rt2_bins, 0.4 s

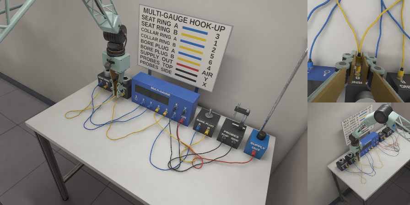R 911 231 79, 0 1 -100, 4 100 1, 13. Base. Camera 193 -384 754, 70 37 -62, 52 -85 8

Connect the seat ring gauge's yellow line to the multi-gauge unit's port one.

0 134 68 120 128 128 134 254 128 128 128
